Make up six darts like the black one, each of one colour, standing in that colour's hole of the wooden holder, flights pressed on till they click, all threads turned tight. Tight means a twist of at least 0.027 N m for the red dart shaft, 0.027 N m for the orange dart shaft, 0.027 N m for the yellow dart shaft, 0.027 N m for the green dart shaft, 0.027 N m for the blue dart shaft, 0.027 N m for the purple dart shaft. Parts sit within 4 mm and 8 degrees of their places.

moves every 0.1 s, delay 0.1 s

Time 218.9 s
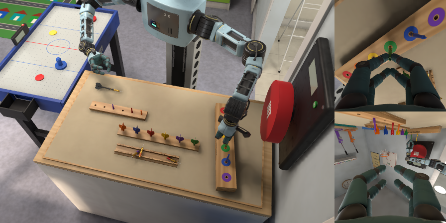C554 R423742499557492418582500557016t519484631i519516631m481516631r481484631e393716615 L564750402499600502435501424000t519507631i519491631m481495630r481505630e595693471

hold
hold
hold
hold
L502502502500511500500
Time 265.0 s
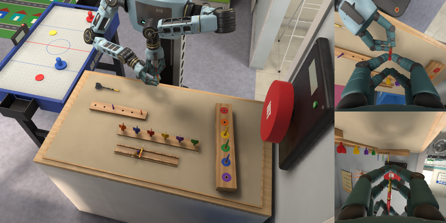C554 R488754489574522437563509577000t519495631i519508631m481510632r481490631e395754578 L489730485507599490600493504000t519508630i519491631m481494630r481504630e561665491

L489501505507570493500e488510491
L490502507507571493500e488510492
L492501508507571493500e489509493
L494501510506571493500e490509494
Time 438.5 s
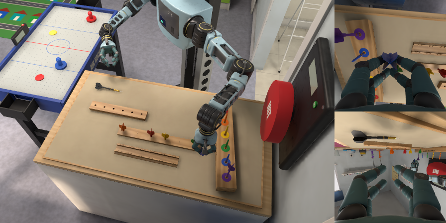C554 R426752521520519404598500520015t518484631i519516631m481516631r481484631e448748643 L541739383501600496400502507000t519507629i519492630m481496630r481504630e578698450

L550496505501436502500e518509512
L544499506501442502500
L535502505501454501500
L523503504501470501500
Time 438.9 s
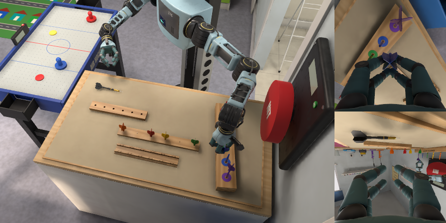C554 R426752521520519404598500520015t518484631i519516631m481516631r481484631e448748643 L557738384500600499421499438000t519507629i519492630m481496630r481504630e585700454

L513503503501484500500
hold
hold
hold
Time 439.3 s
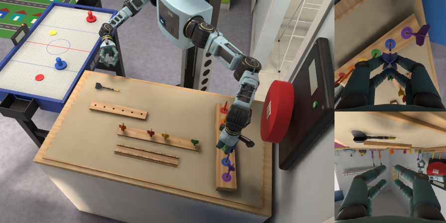C554 R426752521520519404598500520015t518484631i519516631m481516631r481484631e448748643 L562740385500600500435500424000t519507629i519492630m481496630r481504630e587701456

hold
hold
Li500543460
hold
hold
L500499501500499500500
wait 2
L501499502
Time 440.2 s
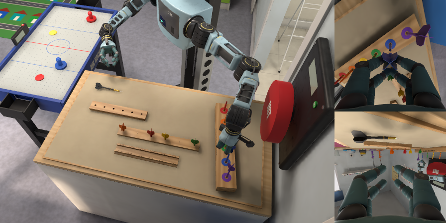C554 R426752521520519404598500520015t518484631i519516631m481516631r481484631e448748643 L562740385500600500436500423000t519508629i519492630m481496630r481504630e587701455

hold
hold
L500501501499500499500
L500503500499500497500
L501506500498500495500
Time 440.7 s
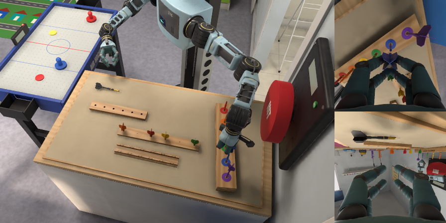C554 R426752521520519404598500520015t518484631i519516631m481516631r481484631e448748643 L562740385501600500436500423000t519508629i519492630m481496630r481504630e587701456

L501507500498500495500
L501507500t499472481
L501508501499500498500
L501510501
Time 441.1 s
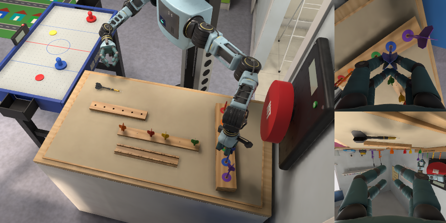C554 R426752521520519404598500520015t518484631i519516631m481516631r481484631e448748643 L562742384506600498436502423000t519508629i519492630m481496630r481504630e587701456

L500513501
L500514501
L501515500
L502514500t500471480i500542462
